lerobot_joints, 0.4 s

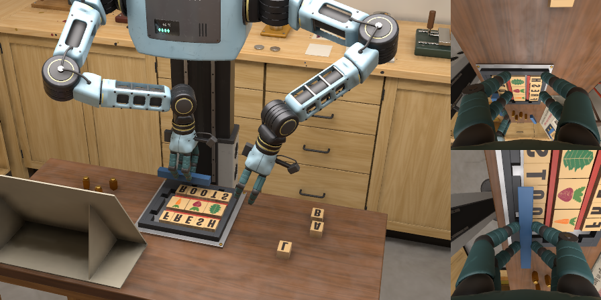R joints 58 12 -109 112 -129 81 -66, 226 20 77, 0 -2 -100, 100 -9 0, 15, tips 19 -16 130, 19 15 131, -19 15 130, -19 -16 130. L joints 74 72 -108 120 -98 51 41, 350 215 129, -2 -31 -95, 100 -9 1, 45, tips 19 31 131, 19 -31 131, -19 -31 131, -19 31 131. Torso joints 910. Base. Camera 1584 391 991, -84 -16 -51, -19 98 0
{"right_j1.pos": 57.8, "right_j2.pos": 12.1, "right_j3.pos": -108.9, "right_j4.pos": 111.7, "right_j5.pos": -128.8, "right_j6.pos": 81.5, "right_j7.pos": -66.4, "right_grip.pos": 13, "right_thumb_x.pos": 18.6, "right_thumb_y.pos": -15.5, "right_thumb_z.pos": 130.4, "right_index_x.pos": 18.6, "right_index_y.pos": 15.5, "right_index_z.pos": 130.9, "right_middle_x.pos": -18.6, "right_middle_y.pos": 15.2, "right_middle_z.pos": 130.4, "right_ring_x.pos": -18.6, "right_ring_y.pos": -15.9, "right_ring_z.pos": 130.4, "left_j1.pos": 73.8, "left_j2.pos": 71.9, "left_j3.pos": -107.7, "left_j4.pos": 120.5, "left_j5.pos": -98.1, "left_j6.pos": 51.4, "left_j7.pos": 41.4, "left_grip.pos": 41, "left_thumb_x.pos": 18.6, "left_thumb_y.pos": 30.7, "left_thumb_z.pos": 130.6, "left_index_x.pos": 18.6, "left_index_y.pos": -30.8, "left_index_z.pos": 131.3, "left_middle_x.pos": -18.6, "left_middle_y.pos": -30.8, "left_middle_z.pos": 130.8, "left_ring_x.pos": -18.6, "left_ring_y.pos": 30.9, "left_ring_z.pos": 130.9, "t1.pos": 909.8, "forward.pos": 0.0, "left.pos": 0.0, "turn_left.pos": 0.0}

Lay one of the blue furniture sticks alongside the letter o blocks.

{"right_j1.pos": 54.5, "right_j2.pos": -0.2, "right_j3.pos": -108.2, "right_j4.pos": 99.2, "right_j5.pos": -128.4, "right_j6.pos": 81.1, "right_j7.pos": -66.3, "right_grip.pos": 0, "right_thumb_x.pos": 18.6, "right_thumb_y.pos": -5.9, "right_thumb_z.pos": 126.9, "right_index_x.pos": 18.6, "right_index_y.pos": 1.3, "right_index_z.pos": 125.8, "right_middle_x.pos": -18.6, "right_middle_y.pos": 1.8, "right_middle_z.pos": 124.9, "right_ring_x.pos": -18.6, "right_ring_y.pos": -2.9, "right_ring_z.pos": 125.2, "left_j1.pos": 73.8, "left_j2.pos": 71.7, "left_j3.pos": -107.7, "left_j4.pos": 120.5, "left_j5.pos": -98.1, "left_j6.pos": 51.4, "left_j7.pos": 41.6, "left_grip.pos": 41, "left_thumb_x.pos": 18.6, "left_thumb_y.pos": 30.8, "left_thumb_z.pos": 130.5, "left_index_x.pos": 18.6, "left_index_y.pos": -30.8, "left_index_z.pos": 131.4, "left_middle_x.pos": -18.6, "left_middle_y.pos": -30.3, "left_middle_z.pos": 130.6, "left_ring_x.pos": -18.6, "left_ring_y.pos": 30.4, "left_ring_z.pos": 130.6, "t1.pos": 909.9, "forward.pos": -0.1, "left.pos": 0.0, "turn_left.pos": 0.0}
